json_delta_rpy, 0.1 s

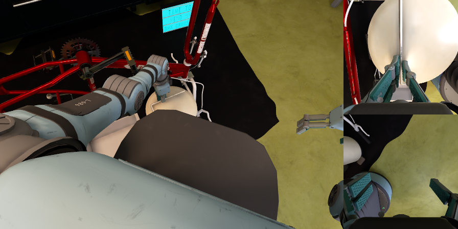R 429 -354 587, 0 0 -100, 0 -100 0, 120. L 470 216 413, 1 -2 -100, -69 -72 0, 5. Camera 78 21 1151, 40 15 -90, 35 -94 0

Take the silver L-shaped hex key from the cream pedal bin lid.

{"left": {"position": {"x": 7.2, "y": 7.1, "z": -0.4}, "rotation": {"roll": 3.2, "pitch": -2.5, "yaw": -0.1}, "grip": 0.00}}
